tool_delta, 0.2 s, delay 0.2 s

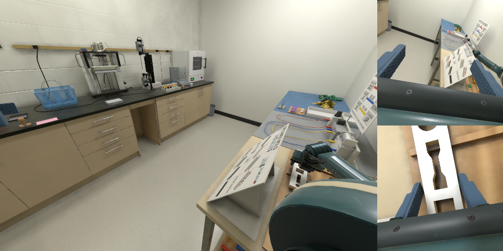R 582 504 468, 35 84 40, 74 1 -67, 60. L -301 81 184, 67 7 74, 74 -13 -66, 110. Base. Camera 540, 0 49 87, 100 0 0

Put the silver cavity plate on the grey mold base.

R501500498500500500486 L500500500 B500500500
